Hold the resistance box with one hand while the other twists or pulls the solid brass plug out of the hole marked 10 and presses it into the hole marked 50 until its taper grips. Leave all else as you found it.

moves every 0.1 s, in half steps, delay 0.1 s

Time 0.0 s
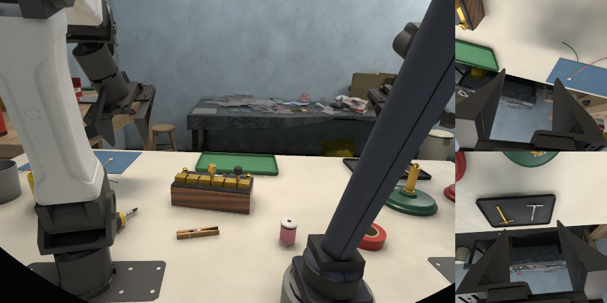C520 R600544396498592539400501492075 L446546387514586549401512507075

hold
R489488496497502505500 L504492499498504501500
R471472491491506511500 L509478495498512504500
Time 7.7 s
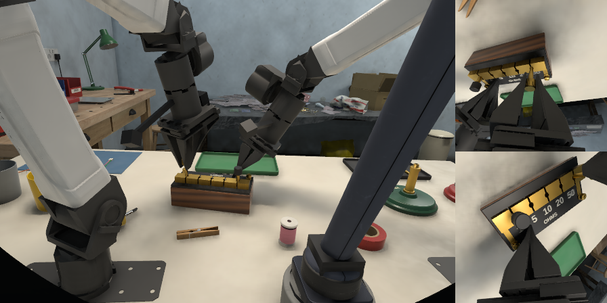C520 R503559374450587506422453540000 L480551370519595526420500559015

L504508505500500500500
L504508507
L501512502497500500500
L498516494494500502500
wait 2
L500510500497500500500
L504508505500500500500
L508506509503500497500
L508506509
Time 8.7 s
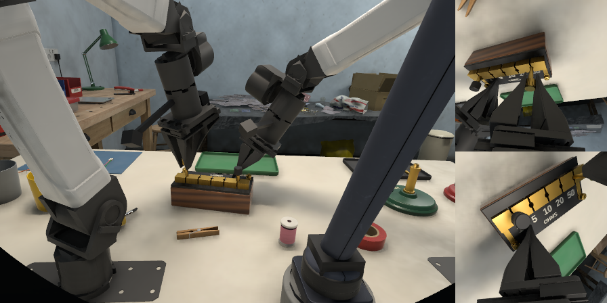C520 R503559374450587506422453540000 L480551370520595526420500560015

L502510499497502500500
L494512487493500504500
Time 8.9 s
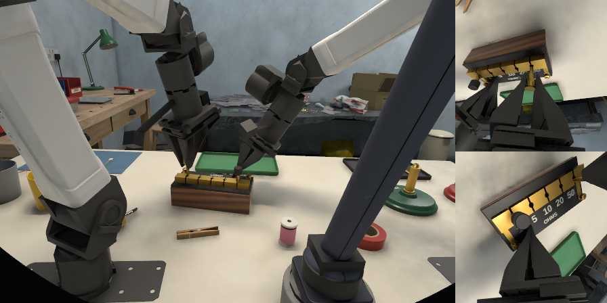C520 R503559374450587506422453540000 L480551371520594527420500560015

L495514485
hold
L494514487
hold
L494514484
L491514481491500505500
L487514479490500506500
L486514475487500506500
L485516471485500507500
L486518472
L488520474
hold
hold
L486516475487500506500
L486514475
L485516471485500507500
L484518466484500509500
L485518468
L485518471485500507500
L485518473
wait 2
L484518466484500509500
L483518462481500509500
L482518460
L482520458479500510500
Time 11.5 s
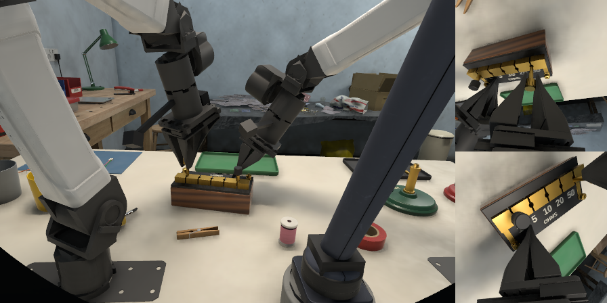C520 R503559374450587506422453540000 L480551370520594527420500560015

L479520457
L478522453477500510500
L478522450475500511500
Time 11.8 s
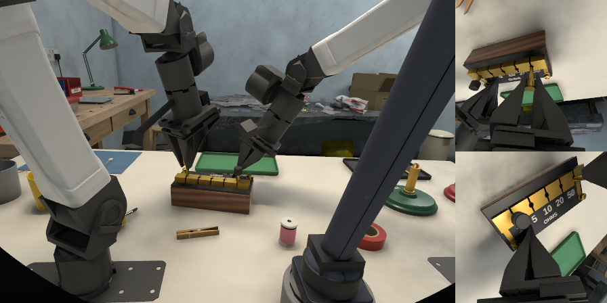C520 R503559374450587506422453540000 L480551370520594526420500560015

L479520455
L481516466484498509500
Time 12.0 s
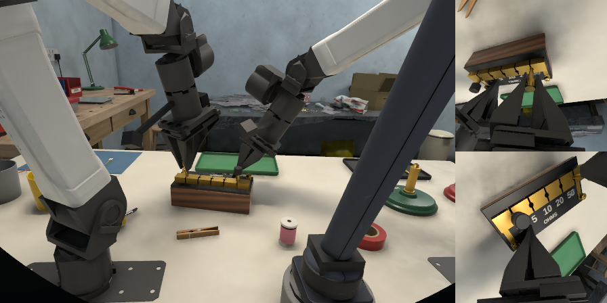C520 R503559374450587506422453540000 L480552369519595524420501560015

L486514472487500506500
L485514473
L486514472487500506500
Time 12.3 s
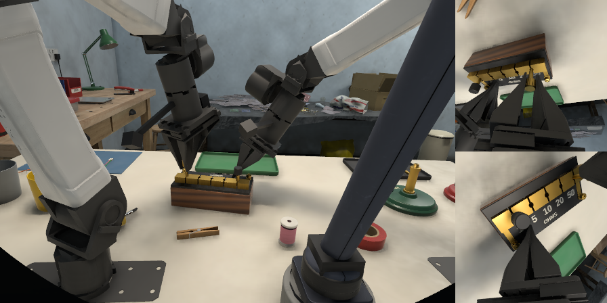C520 R503559374450587506422453540000 L480552370519595525420500560015

hold
hold
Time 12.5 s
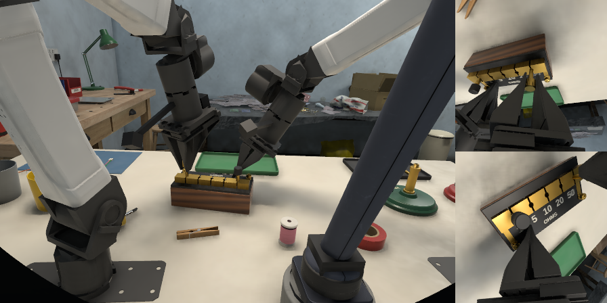C520 R503559374450587506422453540000 L480553370519595525420501560015

L492510488496500501500
L499512498502500499500
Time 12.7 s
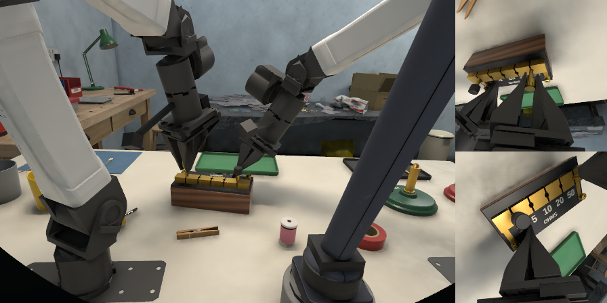C520 R503559374450587506422453540000 L480553370519595525420501560015

L495518491498500501500
L487524479491500505500
